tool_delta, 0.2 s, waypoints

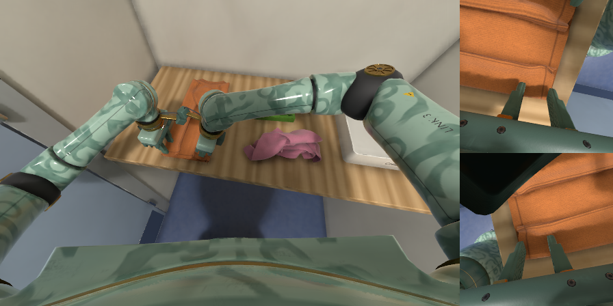R -89 472 293, -30 95 10, 18 -4 98, 36. L -217 477 308, 1 100 3, -18 3 -98, 36. Base. Camera 513, 0 87 50, 100 0 0

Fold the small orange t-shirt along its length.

R498497509 L501501507500500498500 B500500500
